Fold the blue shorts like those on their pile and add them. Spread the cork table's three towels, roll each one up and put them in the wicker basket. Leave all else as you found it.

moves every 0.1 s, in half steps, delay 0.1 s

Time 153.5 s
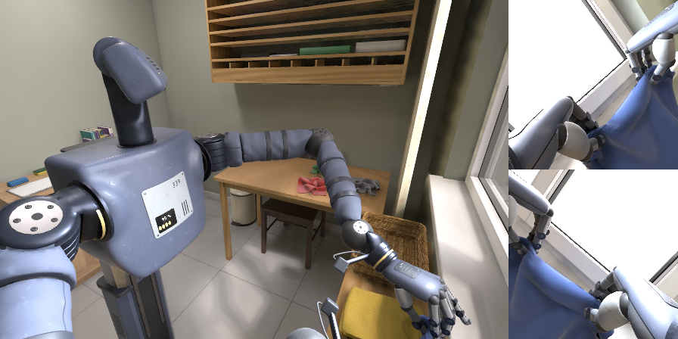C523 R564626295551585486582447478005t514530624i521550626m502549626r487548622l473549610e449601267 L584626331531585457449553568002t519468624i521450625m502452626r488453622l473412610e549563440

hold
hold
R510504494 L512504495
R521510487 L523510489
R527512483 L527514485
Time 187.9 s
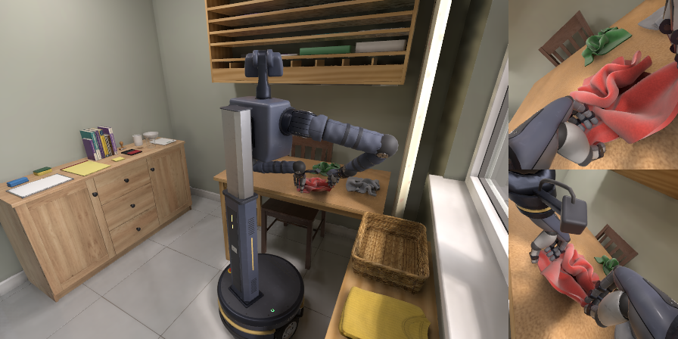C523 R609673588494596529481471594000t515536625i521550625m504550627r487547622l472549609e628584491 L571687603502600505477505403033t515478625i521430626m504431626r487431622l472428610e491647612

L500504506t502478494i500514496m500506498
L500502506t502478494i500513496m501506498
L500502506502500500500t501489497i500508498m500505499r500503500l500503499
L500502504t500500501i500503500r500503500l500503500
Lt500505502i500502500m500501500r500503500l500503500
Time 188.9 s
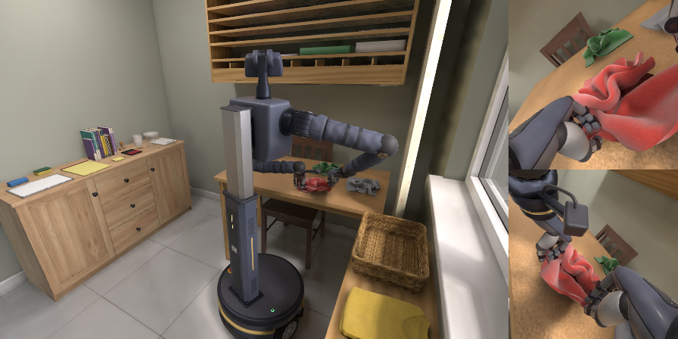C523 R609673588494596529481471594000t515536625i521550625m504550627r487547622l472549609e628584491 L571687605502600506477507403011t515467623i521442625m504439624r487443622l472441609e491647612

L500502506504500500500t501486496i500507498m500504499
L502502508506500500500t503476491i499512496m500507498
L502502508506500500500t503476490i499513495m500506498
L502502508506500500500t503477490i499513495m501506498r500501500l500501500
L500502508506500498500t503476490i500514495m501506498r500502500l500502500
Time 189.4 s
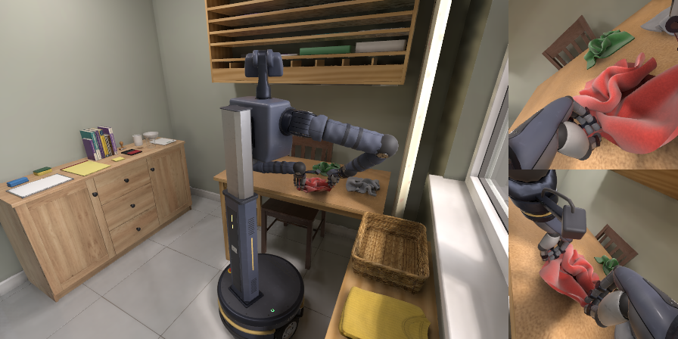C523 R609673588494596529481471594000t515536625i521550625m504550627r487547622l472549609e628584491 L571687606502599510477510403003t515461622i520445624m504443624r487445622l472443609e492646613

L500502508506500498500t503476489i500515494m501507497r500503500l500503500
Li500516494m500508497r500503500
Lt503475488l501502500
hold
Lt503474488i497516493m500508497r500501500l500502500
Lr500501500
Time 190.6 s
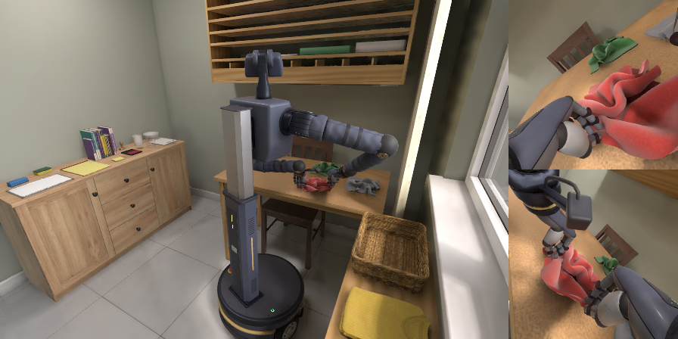C523 R609673588494596529481471594000t515536625i521550625m504550627r487547622l472549609e628584491 L572682607503599513477514404000t516460623i524445626m504445624r487451622l472448609e493646614

L500468500m501509497
Lt503474487i497519492r500501500l500501500
Lt505473487
hold
Lm500509496l500501500
Li501520492
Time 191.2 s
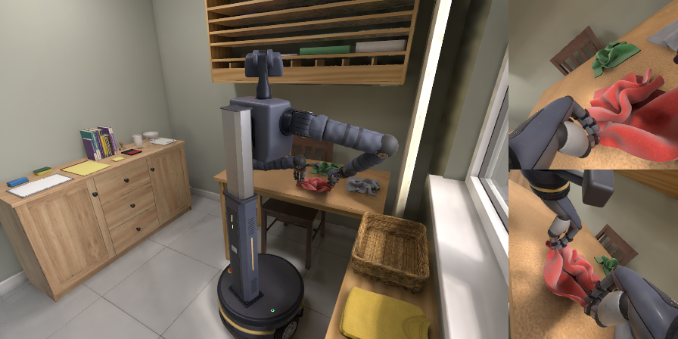C523 R609673588494596529481471594000t515536625i521550625m504550627r487547622l472549609e628584491 L572676608503599513477514404000t513460623i518445626m504445625r487451622l473450609e494646615

L500498500
R500486504504502502500 L500484506506506498500r500501500
R502470508508506502500 L501464514514514495500t505474488i493513494m501509496r500502500l500501500
R504460510510510501500 L501456518516518493500i493511495
R506460508510512501500 L501454516516518493500e485498519
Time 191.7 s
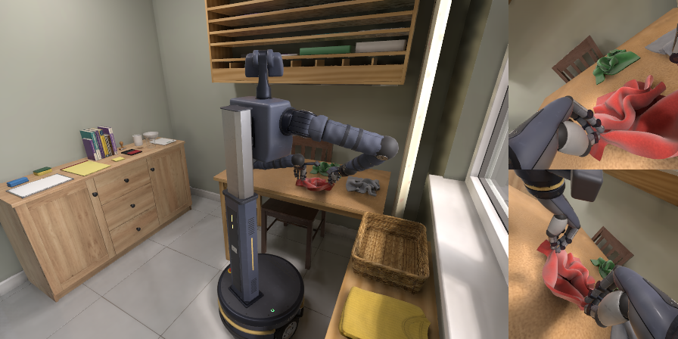C523 R610669589494594533485467593000t515536625i521550625m504550627r487547622l472549609e627585488 L572671610507598519471520407000t514458623i527452624m504446625r487453622l472451609e494645617

R506458508510510499500 L501454516518518493500t505474487i494513494m500510495e478502507
R506460510510510499500 L501454516518518491500i496516492e476502507
R507460512510510501500 L499454520518518491500m501511495e481498519
R507460512510510501500 L499454520518518493500i495515493
R507458512510510499500 L501454518518518493500e485494527
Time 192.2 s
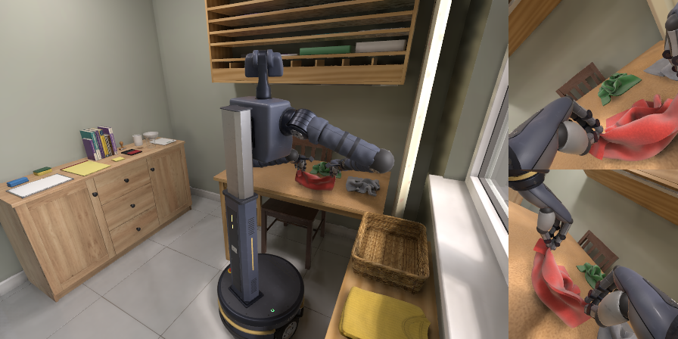C523 R612657592497591541494459591000t514536625i521550625m504550627r487547622l472549609e619595477 L573658615518593532458537417000t513456623i524451625m503445626r487453622l472451609e489645622

R504460510510512501500 L503454518518518491500e479496517
R503458510512510501500 L503456520514516491500i497516492e474500507
R503456512512510499500 L503456522510512492500e478500503
R503454516512510497500 L505456524510510492500e487496511
R501456516512508497500 L507456526510510494500
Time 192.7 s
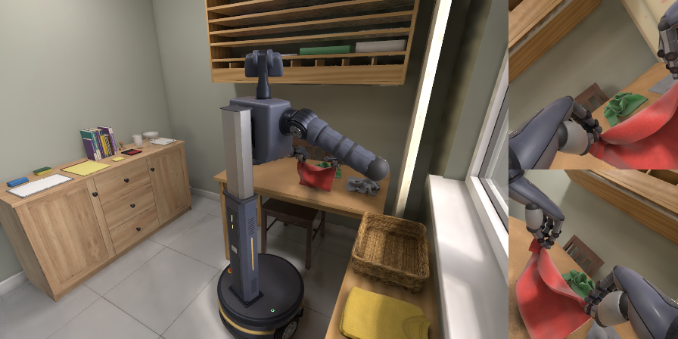C523 R613646595502586550502450586000t514536625i521550625m504550627r487547622l472549609e614601472 L574646621530586540450550430000t512456622i522450625m503445626r487453622l472451609e484644626

R501456514512508499500t505533485 L507456526510510494500
R501456514512510499500 L507456524508510492500
R501456514510510497500 L505454524508510492500
R501456514510510497500 L505454524508510492500
R501456516512508499500 L505456524510512492500e498482540
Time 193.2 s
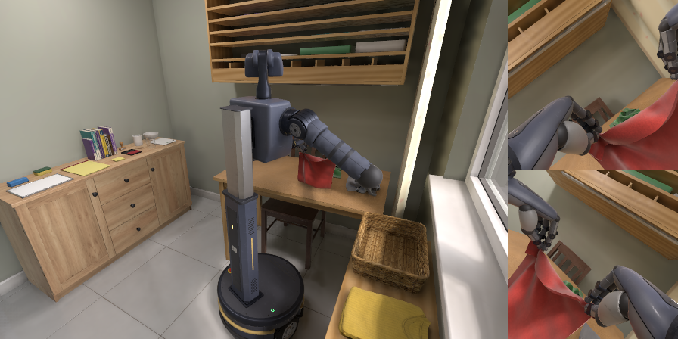C523 R614633600508581559509441580000t514536624i521550625m504550627r487547622l472549609e608608472 L576633627540581544447559439000t512456622i522450625m503445626r487453622l472451609e483642633

R503456516512508499500 L507456524510512492500e498480542
R503454514512510497500 L507456526508510494500e496480536
R501456514512510497500 L505456526508510492500e494478534
R501456514512510499500 L505456524510510492500
R501456514510510499500 L505456524510510492500
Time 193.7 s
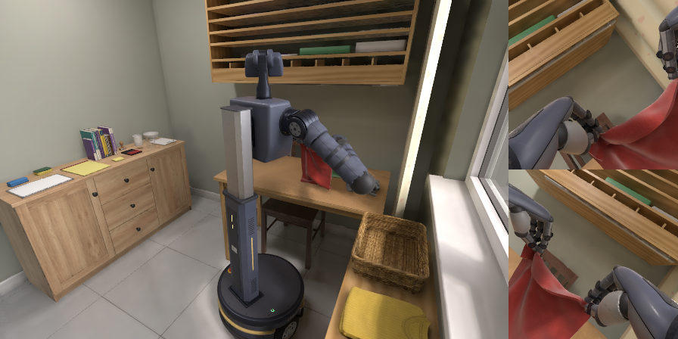C523 R614621604514574566515432572000t514537624i521550625m504550627r487547622l472549609e604616475 L578621634550574546446568450000t512456622i522450625m503445626r487453622l472451609e482636643

R499454516510510497500 L505452526508512492500
R497452516510510496500 L505452528506512492500
R493452516510510496500 L503452528506512492500
R493450516510512496500 L503452528506512492500e484464543
R493450516510512496500 L503450528506512492500
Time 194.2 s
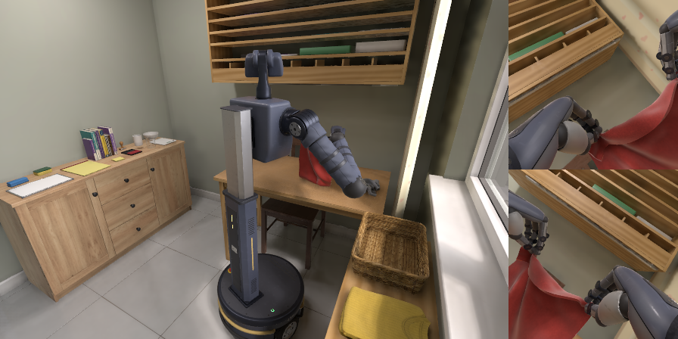C523 R614608608522567571519426564000t514537624i521550625m504550627r487547622l472549609e600625484 L580608641560567544447575460000t512456622i522450625m503445626r487453622l472451609e479630653

R495452516510512497500 L503450528506512492500
R495452516510512497500 L503452528505512490500
R493452516510512496500 L506452530505512490500
R493450516510512496500 L504452530506514492500
R493452516510512496500 L504452530506514492500
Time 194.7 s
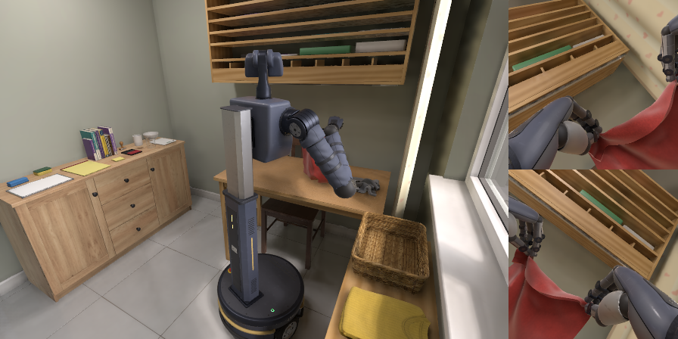C523 R613594613533559574523419554000t514537624i521550625m504550627r487547622l472549609e597633498 L582594649570559540449581470000t512456622i522450625m503445626r487453622l472451609e474620663

R493452516510510496500 L503452528506512492500e478456531
R493454516510510496500 L505452528504512492500e479458527
R497468510506508498500 L505468518504508494500e485472517
R498486504 L500488506e492490504
hold
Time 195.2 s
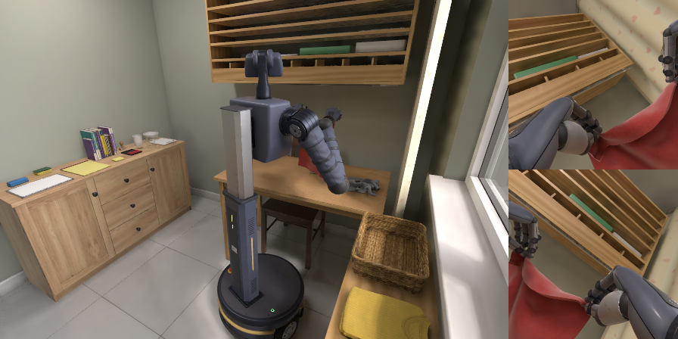C523 R612583617541553574525415547000t514538624i521550626m504550627r487547622l472549609e594636513 L583583655577553535452585478000t513456622i522450625m503445626r487453622l472451609e469609670

hold
hold
hold
L500500502
hold
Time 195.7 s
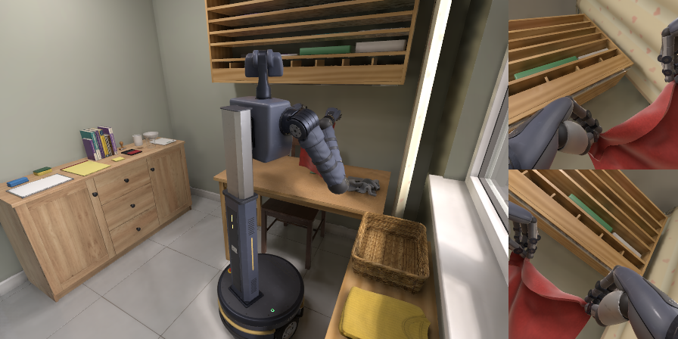C523 R612583617541553574525415547000t514538624i521550626m504550627r487547622l472549609e594636514 L583583655577553535452585478000t513456622i522450625m503445626r487453622l472451609e468609670

hold
hold
hold
hold
hold
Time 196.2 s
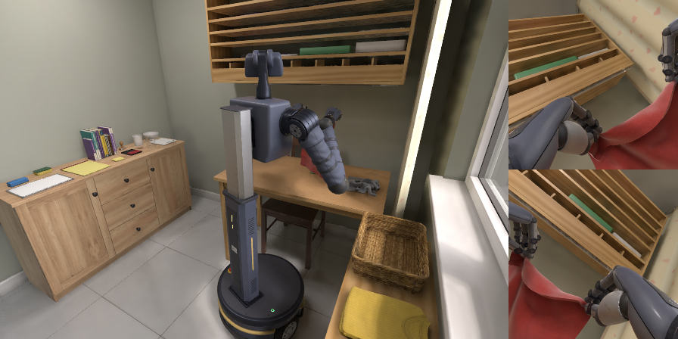C523 R612583617541553574525415547000t514538624i521550626m504550627r487547622l472549609e594636514 L583583655577553535452585478000t513456622i522450625m503445626r487453622l472451609e468609670

hold
hold
hold
hold
hold
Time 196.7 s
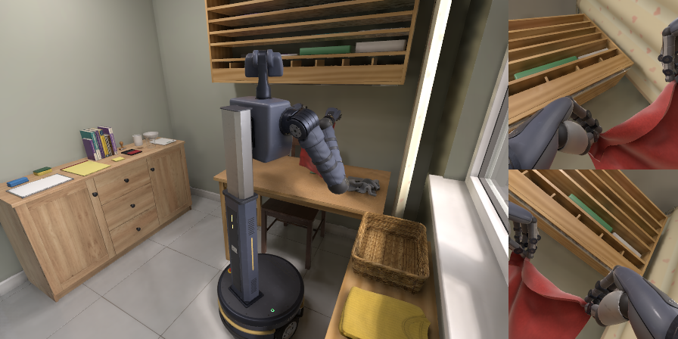C523 R612583617541553574525415547000t514538624i521550626m504550627r487547622l472549609e594636514 L583583655577553535452585478000t513456622i522450625m503445626r487453622l472451609e468609670

hold
hold
hold
hold
hold
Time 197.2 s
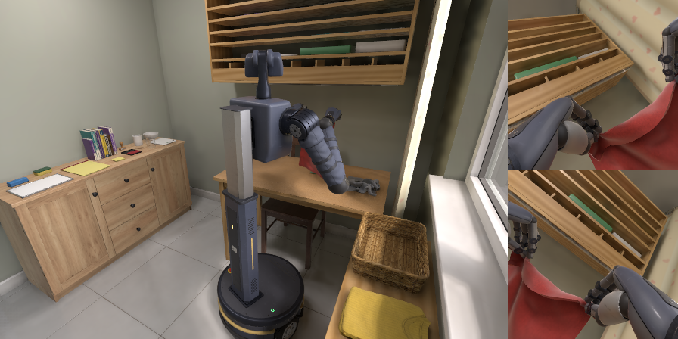C523 R612583617541553574525415547000t514538624i521550626m504550627r487547622l472549609e594636514 L583583655577553535452585478000t513456622i522450625m503445626r487453622l472451609e468609670

hold
hold
hold
hold
hold
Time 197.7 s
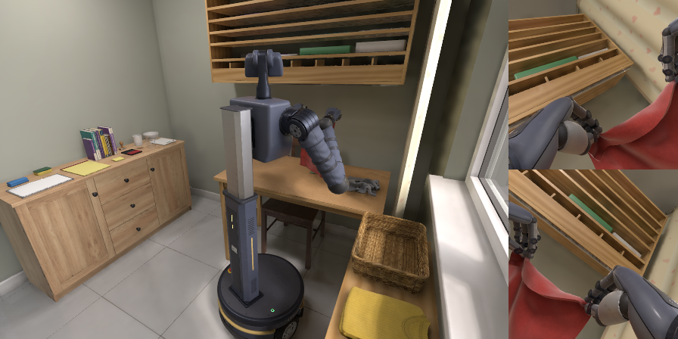C523 R612583617541553574525415547000t514538624i521550626m504550627r487547622l472549609e594636514 L583583655577553535452585478000t513456622i522450625m503445626r487453622l472451609e468609670

hold
hold
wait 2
B500500502
B501500510
B502500522
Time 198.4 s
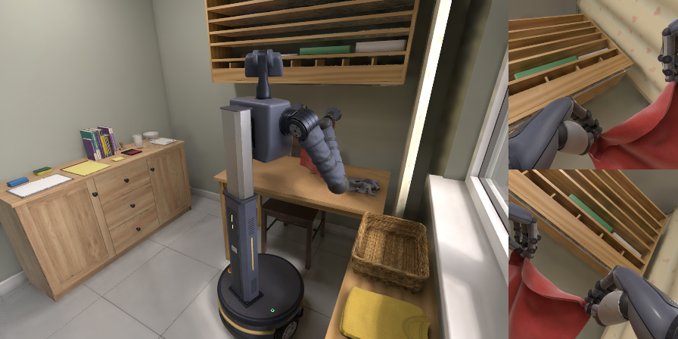C523 R612583617541553574525415547000t514538624i521550626m504550627r487547622l472549609e594636514 L583583655577553535452585478000t513456622i522450625m503445626r487453622l472451609e468609670

B503500534
L496500502 B504500545
R498500502 B505500554
R498500502 B506500562
B506500569
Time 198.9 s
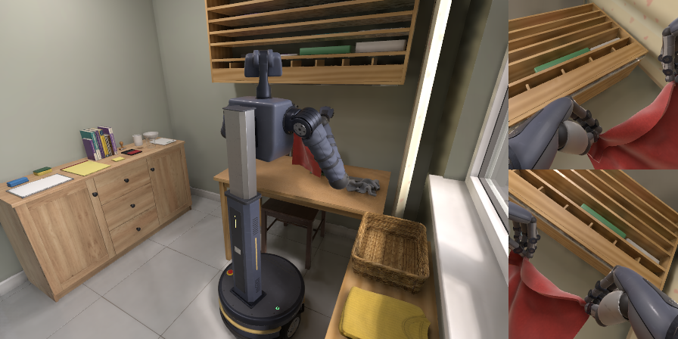C523 R602583632530553579519415550000t514538624i521550626m504550627r487547622l472549609e599636528 L569583667572553546455585472000t512456622i522450625m503445626r487453622l472451609e453609666

L498500502 B507500574
R496500500 B507500576
B507501578
B507501577
B507500574
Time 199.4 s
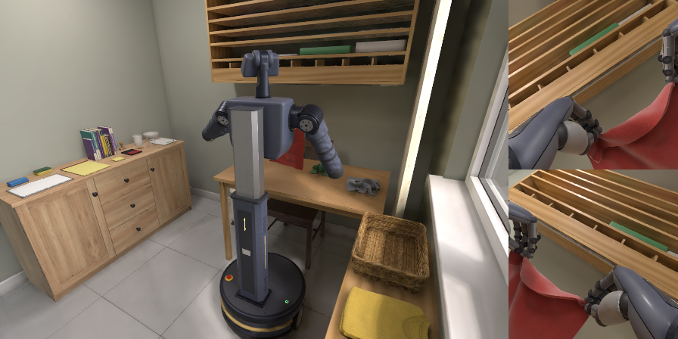C523 R577583660507553584504415553000t514537624i521550626m504550627r487547622l472549609e602636558 L535583683556553563465585461000t512456622i522450625m503445626r487453622l472451609e424609650

B507500569
B506500563
R502498500 B505500555
L502498498 B504500545
B504500535
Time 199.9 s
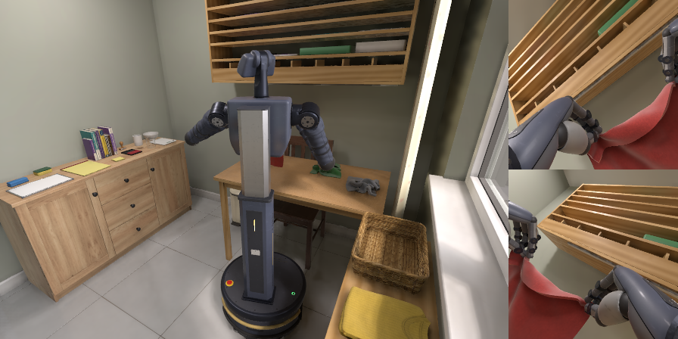C523 R549583677486553584491415552000t515537624i521550626m504549627r487547622l472549609e599636585 L502583690539553575476585453000t512456622i522450625m503444626r487453622l472451609e403609630

R504500498 B502500523
L504500500 B501500511
R504500498
hold
L502500500
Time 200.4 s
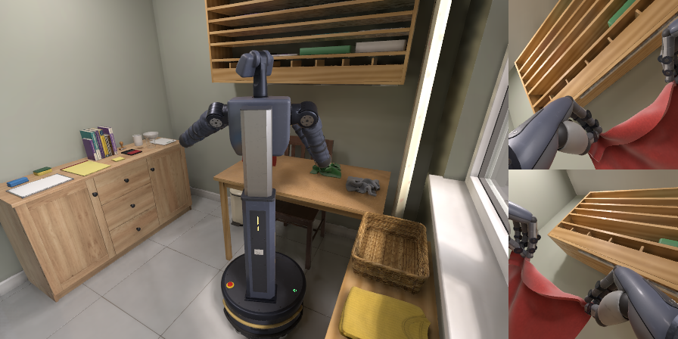C523 R540583681479553582487415551000t514537624i521550626m504549627r487547622l472549609e597636593 L492583690533553578479585451000t512455622i522450625m503444626r487453622l472451609e398609623

hold
hold
hold
hold
hold
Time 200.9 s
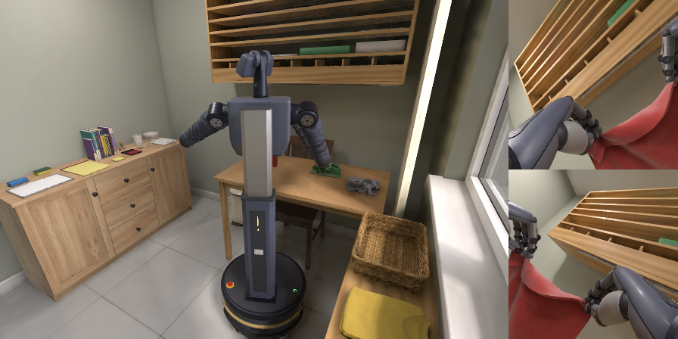C523 R540583681480553582487415552000t514537624i521550626m504549627r487547622l472549609e597636593 L493583690533553578479585451000t512455622i522450625m503444626r487453622l472451609e398609623

hold
hold
hold
hold
hold
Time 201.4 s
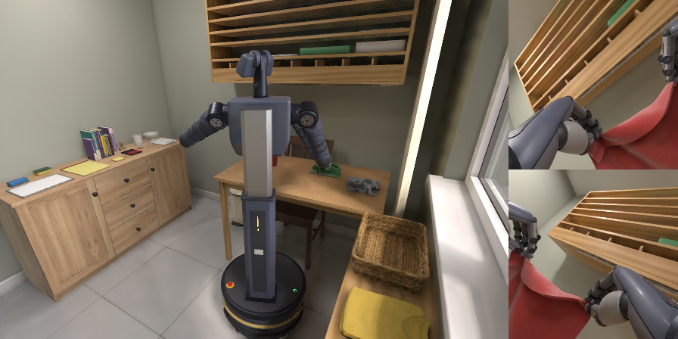C523 R540583681480553582487415552000t514537624i521550626m504549627r487547622l472549609e597636593 L493583690533553578479585451000t512455622i522450625m503444626r487453622l472451609e398609623

hold
hold
hold
hold
hold
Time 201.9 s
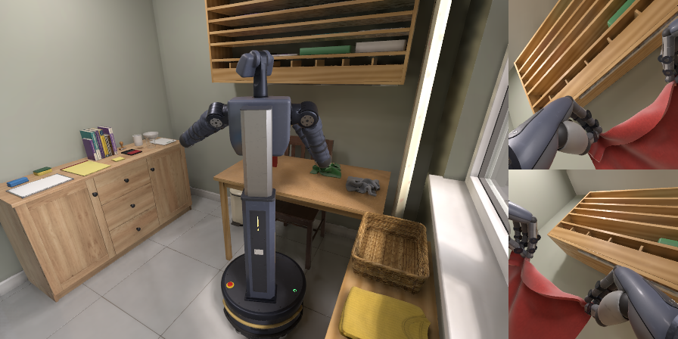C523 R540583681480553582487415551000t514537624i521550626m504549627r487547622l472549609e597636593 L493583690533553578479585451000t512455622i522450625m503444626r487453622l472451609e398609623

hold
hold
hold
hold
hold
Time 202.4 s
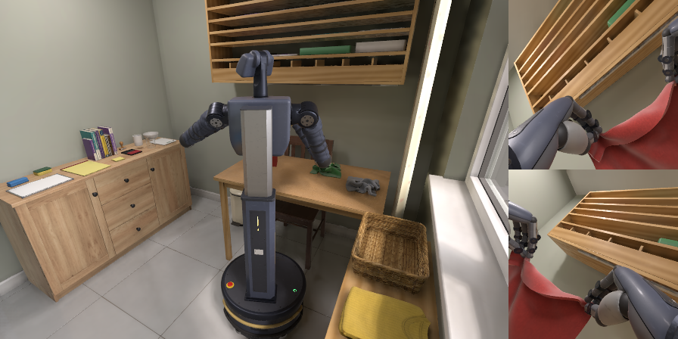C523 R540583681480553582487415551000t514537624i521550626m504549627r487547622l472549609e597636593 L493583690533553578479585451000t512455622i522450625m503444626r487453622l472451609e398609623

R502500502 L502500504
R504500508500502500500 L504500510500502500500
R507500516 L509500520
R509500522500504500500 L511500527500504500500
R513500527500506500500 L516500537500506500500
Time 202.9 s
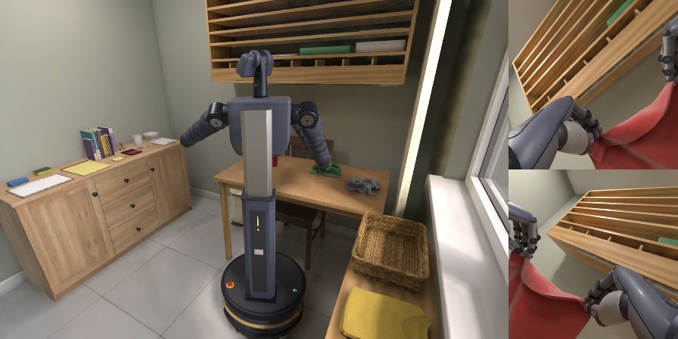C523 R541583682480553582488415552000t514537624i521550626m504549627r487547622l472549609e597636594 L494583692534553578479585452000t512455622i522450625m503444626r487453622l472451609e399609624

R514498533500508500500 L518498547500506500500
R516498541500508500500 L521498555500508500500
R520500547500508500500 L523500561500508500500
R523500551502510500500 L525500567500508500500e524488533
R525500553500512500500 L530498573500510500500e528486537
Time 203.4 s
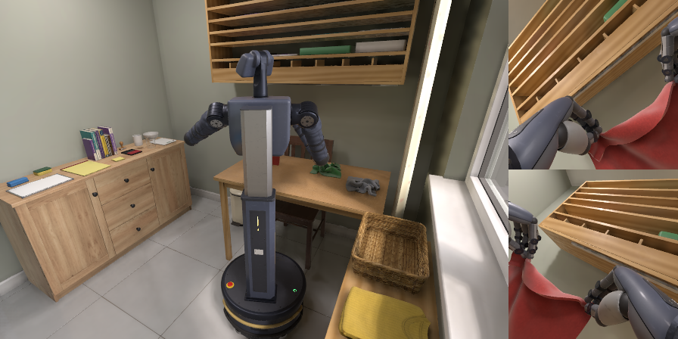C523 R545583693486553583491415553000t514537624i521550625m504549627r487547622l472549609e595635599 L499583705538553575475585453000t512455622i522450625m503444626r487453622l472451609e404608630

R525500557500512500500 L530498577500510498500e532484538
R525500559500512500500 L530500579500510498500
R525500559500512500500 L530500579500512500500
R525500557502512500500 L532498578502512500500
R525498557502512500500 L530498577502510500500
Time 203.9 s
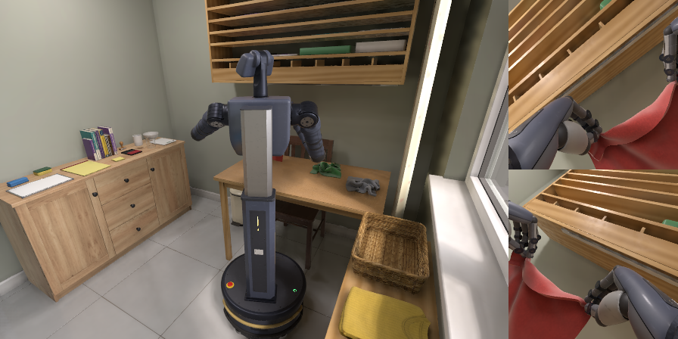C523 R552583708495554584497416554000t514537624i521550625m504549627r487547622l472549609e590632606 L508583726546553571471585455000t512455622i522450625m503444626r487453622l472451609e413603641

R525500555500512500500 L530500575500510500500
R523498551500512500500e489484529 L527498569500510500500
R520500547500510500500e501480528 L525498565500508500500
R518500541500508500500e511476525 L523500557500506500500
R518498535502508500500e505480522 L520500549500506500500
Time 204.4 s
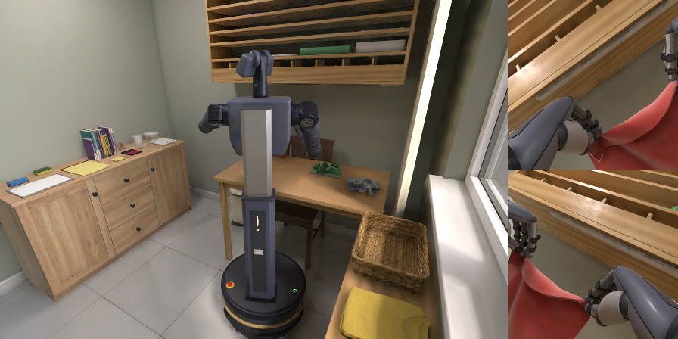C523 R559583723504553584503415553000t514537624i521550625m504549627r487547622l472549609e587628614 L516583746552553567467585458000t512455622i522450625m503444626r487453622l472451609e424594652

R513498529502506500500 L516498539500506500500
R509500524500504500500 L512496531500504500500
R505498516500504500500 L507498522
R500502506e508492506 L503502510500502500500
R491518484498502500500e520500491 L491518486
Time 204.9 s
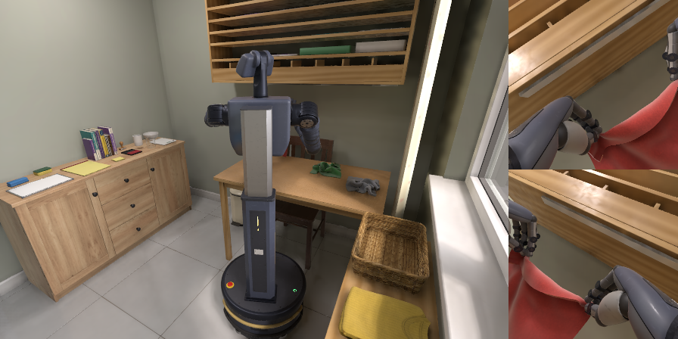C523 R562583731509553584506415553000t514537624i521550625m504549627r487547622l472549609e587624618 L520583756555553564465585460000t512455622i522450625m503444626r487453622l472451609e432586657

R482534465494502500500 L480534465496500502500
R472544455494500500500 L472544455494500504500
R470544453494500500500 L470544455496500504500
R472544455494500500500 L472546455496500504500
R474544457494500500500 L476546455494500504500
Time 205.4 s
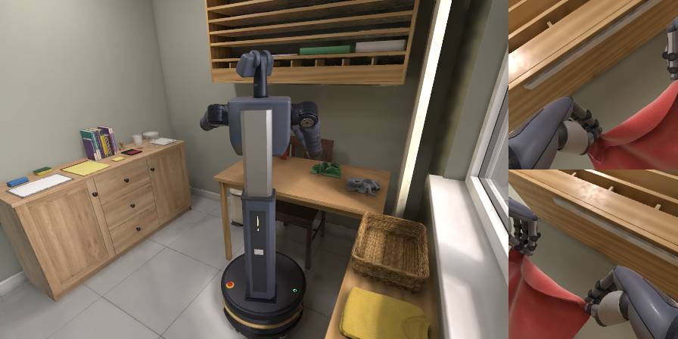C523 R557592723509557582506418556000t514537624i521550625m504549627r487547622l472549609e588629612 L515592748554556562463583457000t512455622i522450625m503444626r487453622l472451609e424593652

R474546457492500500500 L476544457494500504500
R474544455492500500500 L476544457494500504500
R474544455494500500500e494522462 L474544455496500504500
R474544457494500500500e504516466 L474546455496502504500
R474544457494500500500e511512471 L474546457494502504500
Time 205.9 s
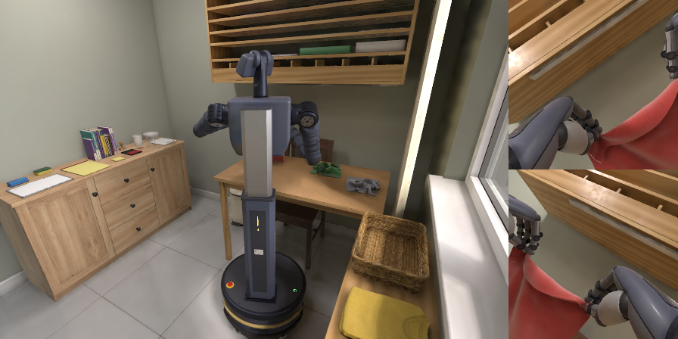C523 R550605710509561578507421561000t514537624i521550625m504549627r487547622l472549609e584637601 L508605736552561560460579454000t512455622i522450625m503445626r487453622l472451609e414601643

R474546457492500502500e508512470 L476544457494500504500
R474546457492500502500 L476544457494500504500
R474544457494500500500 L474544455494500504500
R472544455494500500500 L472546455494500504500
R474544457492500500500 L474544457496500504500
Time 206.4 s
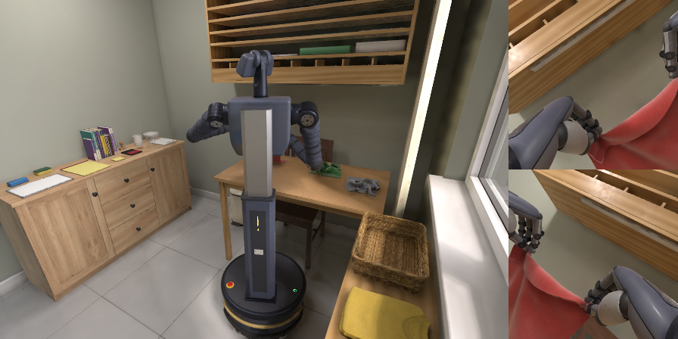C523 R543617699508566575508425566000t514537624i521550625m504549627r487547622l472549609e584641592 L501617724549566557457575450000t512455622i522450625m503445626r487453622l472451609e405606634

R474544457492500500500 L476544457496500504500
R474546457494500500500 L476546457494500504500
R474546457494500500500e498508466 L474546457494502504500
R472544455492500500500e509504476 L474544457496502504500
R474544457492500500500e511502477 L474544457494500504500
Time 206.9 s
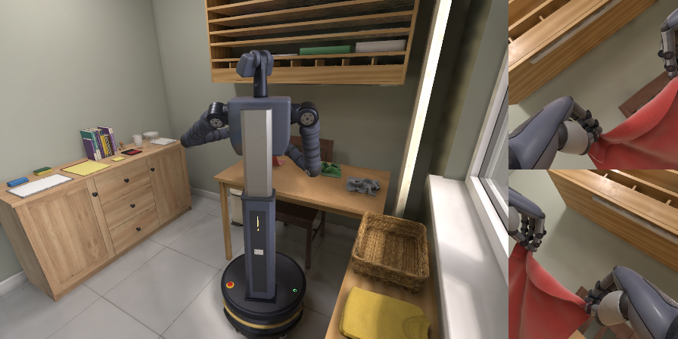C523 R535630687508571570508429570000t514537624i521550625m504549627r487547622l472549609e581645581 L494630712547570553454571447000t512455622i522450625m503445626r487453622l472451609e399610622

R474544457494500500500e503504472 L476546455494500504500
R474546457494500500500 L476546455494500504500
R474546455492500502500 L474544455496500504500
R474544457492500502500 L474544457496500504500
R472544457494500500500 L474546457494500506500
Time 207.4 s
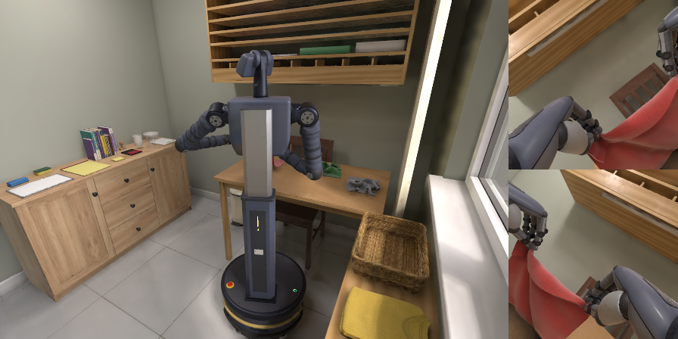C523 R528642675507575566509434575000t514537624i521550625m504549627r487547622l472549609e580646572 L486642700544575550451567444000t512455622i522450625m503445626r487453622l472451609e393613610

R474546457494500500500 L474544457494500506500
R474546457492500500500 L474544457494500504500
R474544457492500500500e493502472 L476546457494500504500i497515493
R472544455494500500500 L474546457496500504500
R474544457494500500500 L474544457496500504500t505480489
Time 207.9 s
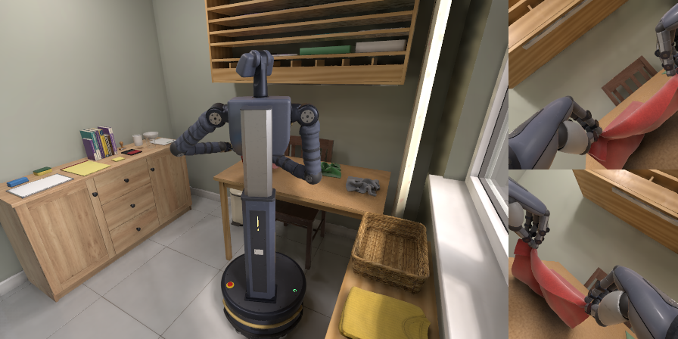C523 R521655663507579561509439579000t514537624i521550625m504549627r487547622l472549609e577647563 L479655688540579546448561440000t513452621i522454623m503444626r487453622l472451609e390615599

R474544457494500500500 L476544455494500504500
R474544457494498500500 L476546457494500504500
R474546457492500500500 L474546457494500504500
R474546457492500502500 L474546457494500504500
R474546455494500502500 L474546457496500504500
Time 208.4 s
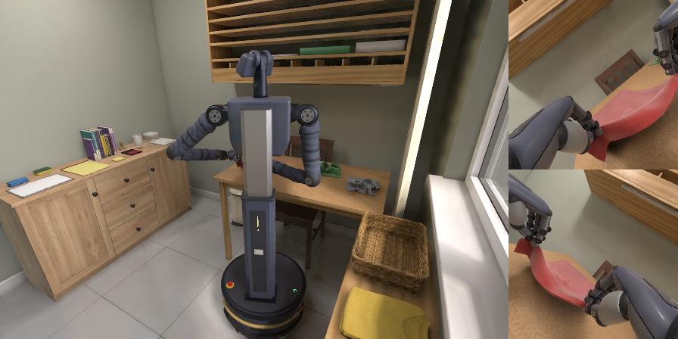C523 R514667651507583556509444582000t514537624i521550625m504549627r487547622l472549609e573647555 L472667676537582543446557438000t513451621i522454624m503444626r487453622l472451609e389616586

R474544455494500500500 L476544457496500504500
R474540459494500500500e489500487 L476542459494500504500
R485526475 L485526475
R496508492498500500500
hold
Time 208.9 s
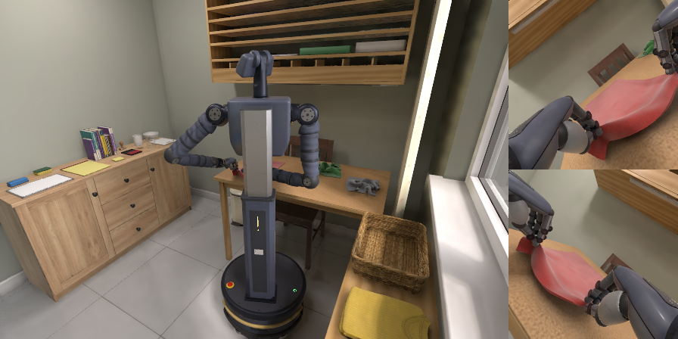C523 R507678640506585552510447585000t514537624i521550625m504549627r487547622l472549609e570647550 L465678666535585539444552436000t513451621i522454624m503444626r487453622l472451609e389617577

hold
hold
R500500500
hold
hold
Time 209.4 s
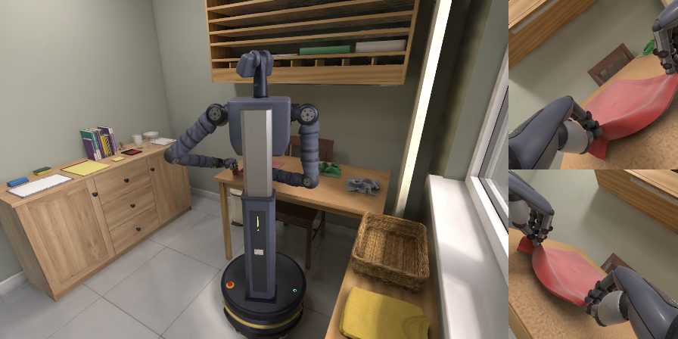C523 R507678640506585552510448585000t514537624i521550625m504549627r487547622l472549609e570647550 L465678666535585539444552436000t513451621i522454624m503444626r487453622l472451609e389617577

hold
R496510490496500500500 L496510492498500504500
R489520481492500500500 L491520486496500506500
R485522477492500500500 L487524483494500504500
R485522477492500500500 L487524485492500504500
R485524477492500500500 L489524485492500506500
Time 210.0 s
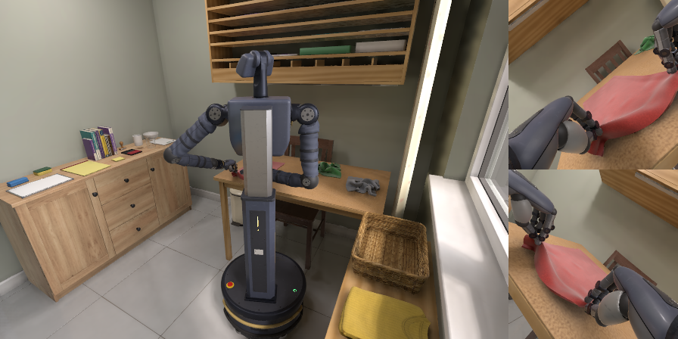C523 R505681637506588548510452587000t514537624i521550625m504549627r487547622l472549609e569647548 L464681663532587537443549434000t513451621i522454624m503444626r487453622l472451609e388616576

R487522479492500502500 L489520487494500506500
R493512486 L494512490
hold
hold
hold
